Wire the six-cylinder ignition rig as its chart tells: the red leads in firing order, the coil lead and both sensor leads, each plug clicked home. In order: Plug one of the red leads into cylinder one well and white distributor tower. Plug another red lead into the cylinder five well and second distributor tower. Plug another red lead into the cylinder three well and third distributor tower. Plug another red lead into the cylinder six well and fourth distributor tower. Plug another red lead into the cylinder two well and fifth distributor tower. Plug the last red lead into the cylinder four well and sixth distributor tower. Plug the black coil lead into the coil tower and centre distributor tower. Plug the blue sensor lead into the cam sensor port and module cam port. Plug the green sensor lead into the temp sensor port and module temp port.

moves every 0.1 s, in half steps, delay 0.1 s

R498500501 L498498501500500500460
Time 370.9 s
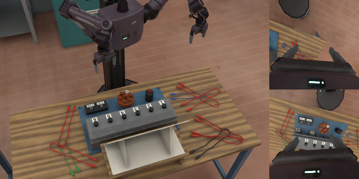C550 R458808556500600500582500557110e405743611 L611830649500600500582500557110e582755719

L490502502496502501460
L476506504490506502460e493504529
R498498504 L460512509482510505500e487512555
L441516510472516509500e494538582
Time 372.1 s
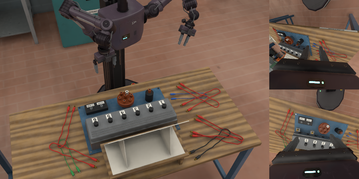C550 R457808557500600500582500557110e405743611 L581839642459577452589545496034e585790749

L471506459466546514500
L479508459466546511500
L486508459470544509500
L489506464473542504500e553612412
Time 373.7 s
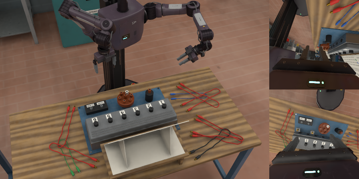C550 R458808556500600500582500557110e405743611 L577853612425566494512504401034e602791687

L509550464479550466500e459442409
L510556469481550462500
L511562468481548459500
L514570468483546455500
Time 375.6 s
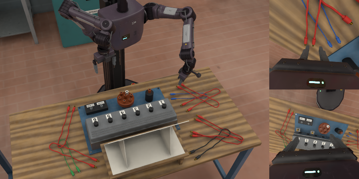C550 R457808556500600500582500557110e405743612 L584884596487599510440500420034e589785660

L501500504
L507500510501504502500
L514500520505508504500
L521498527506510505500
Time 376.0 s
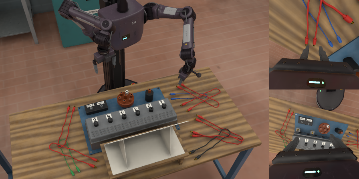C550 R457808556500600500582500557110e405743612 L586884599485598513437500422034e589785660

L523498530506512508500
L522500528505512507500
L518500522503510505500
L509498513
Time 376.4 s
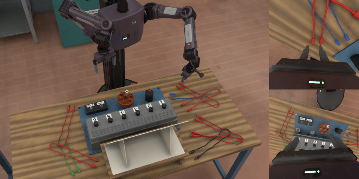C550 R457808556500600500582500557110e405743612 L591884603482597517431500427034e589785660

L502498506501502502500
hold
hold
L500508503502500499495
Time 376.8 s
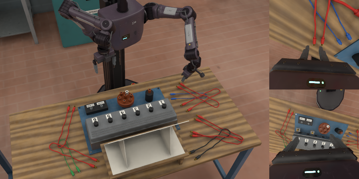C550 R457808556500600500582500557110e405743612 L591884604481597517431500428034e589785660

L500520503
L498536504
L498544504501498502500
L498546504e504544488
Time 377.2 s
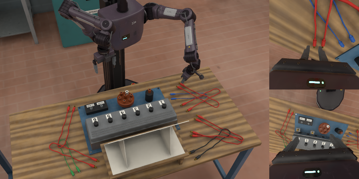C550 R457808556500600500582500557110e405743612 L590891604481596519431501427029e589789658

L498542504e504540492
L499534506e500526493
L498524504
L500512503
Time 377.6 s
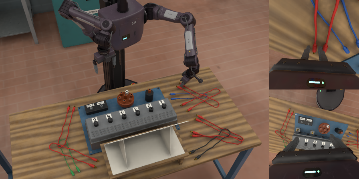C550 R457808556500600500582500557110e405743612 L590899604481596519431501427029e590795657

L500506503
hold
hold
L500498503500500500471
hold
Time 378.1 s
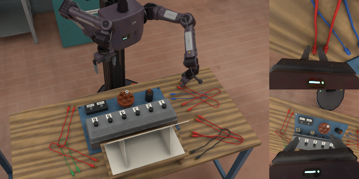C550 R457808556500600500582500557110e405743612 L590900604481596519431501427029e590796657

hold
hold
hold
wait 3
R500508490495502493460e489506498 L498490501
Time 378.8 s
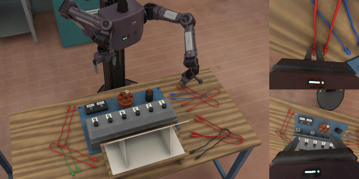C550 R457808556500600500582500557110e405743612 L590900604481596519431501427013e590796657

R500520476490506485460e468518496 L500478503
R503534459483510475460e439546482 L501458502497502500500
R511546443478512464460 L503440500494504499500
R527556430472516453460 L510422498489508498500
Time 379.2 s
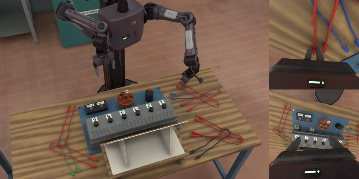C550 R458814549513599490585494553083e392754609 L591893604481597518431500428013e591790660

R543558426468520447470 L520408493482514495500
R561552433471522445500 L529398492474522494500
R574542446474524442500e452644463 L538390491467526494500
R585530460479524442500e472614478 L544386489461528493500
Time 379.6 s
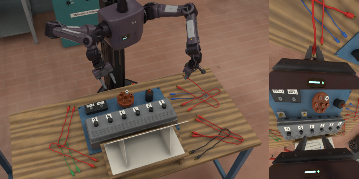C550 R471828532550579464584465542046e376784600 L597869602487599500420490441013e594778674

R591520473484524443500e488566489 L544384489460530491500
R589514481492526442500 L541384489461530493500
R587510488498528441500 L540382487461530493500e508490568
R583506496505530441500 L537382486460530491500
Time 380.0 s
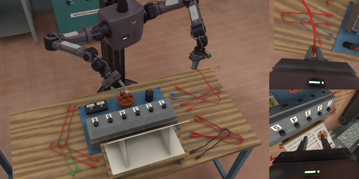C550 R489831527568553449572438532046e375796596 L605847599490597476409481462013e596772692

R581506504512530440500 L537380486460530491500
R578508514518528441500 L534378489460530491500
R572512523521528443500 L532376490460530491500
R569514532528526446500 L529376489460530491500
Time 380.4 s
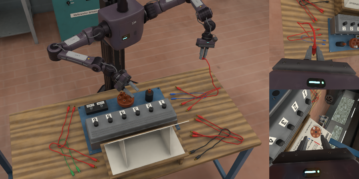C550 R509834529573525436537407507046e381814587 L614817596487584448402481494013e596771703

R566518539535524449500 L529376489460530491500
R562524547540524452500 L529374489460530491500e491484504
R559532556543522457500 L528376491460530491500e489482495
R559536566547520460500e591626515 L519384496463528492500e491486491
